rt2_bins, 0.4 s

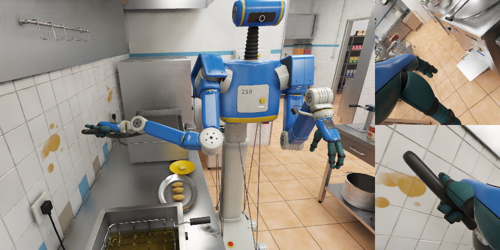R 211 -756 396, 10 -70 -71, -37 -69 63, 0, tips 55 102 76, 22 39 74, 6 35 66. L 469 138 401, 0 0 -100, -100 0 0, 96, tips 15 12 123, 21 -106 124, 4 -106 125. Base. Camera 1085 -393 793, -93 6 -37, 8 100 -2

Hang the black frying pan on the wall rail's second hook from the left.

0 111 123 201 127 127 78 255 128 128 128 128 128 128 128 128 128 128 128 128 128 128 128 0 128 128 128 128 128 128 128 128 128 128 128 128
